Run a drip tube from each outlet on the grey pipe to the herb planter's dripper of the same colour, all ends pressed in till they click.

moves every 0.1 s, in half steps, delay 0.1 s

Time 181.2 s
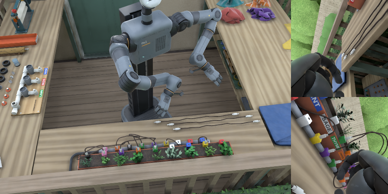C553 R509830466443582489489480403008t518529608i525563609m506544575r487540566e473747459 L613831527557582509456521588005t517469607i525438609m506456575r487460567e610766623

R500518500t500505499i500496499m500500499r500500499e511494502 L524508456
R501522498t500502500i500499500m500501500r500500501e514496504 L536512437
R502524497t500504498i500497498m500500499r500500499e514498504 L541514429
R501526498t500499500i500501500m500500501r500500501e520494506 L545514420
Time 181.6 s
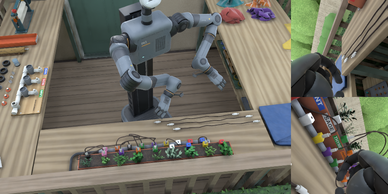C553 R510833466443582489489480403004t518532607i525561609m506544575r487540566e475746460 L619833518557582509456520588005t517469607i525438609m506456575r487460567e610773618

R501528498e522496507 L547514414
R501528498e517502506 L547516414
R500528500500498500500t500499501e517502506 L548518415e503540430
R501524498e517496506 L549516417498500499500e498528430
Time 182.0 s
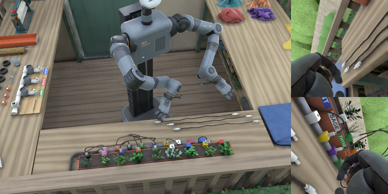C553 R510839466443582489489480403005t517531607i525562608m506544575r487540567e479746461 L629836499556582509456520588005t517469607i525438609m506456575r487460567e611784605

R501522498e519496508 L547522421e495524430
R498522499e516498508 L538530434500500500500e494524439
R501516498e514496507 L530532446e492520447
R500514500e509500504 L519536467498500499500e491518466
